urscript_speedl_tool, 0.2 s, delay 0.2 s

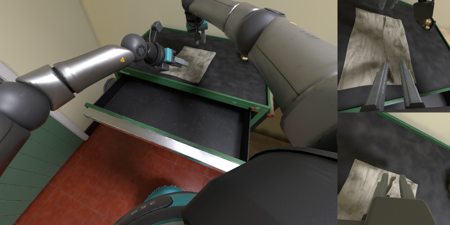R 155 310 648, 35 80 48, 94 -29 -20, 21. L 55 311 459, 65 56 51, 76 -46 -46, 21. Camera 1325, 0 81 58, 100 0 0

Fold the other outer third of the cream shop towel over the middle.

speedl(in_tool([0.042, -0.119, -0.003, 0.25, 0.23, 0.26]), a=5) # right
rq_move(180) # right
speedl(in_tool([0.027, -0.108, -0.033, 0.52, -0.05, 0.40]), a=5) # left
rq_move(177) # left
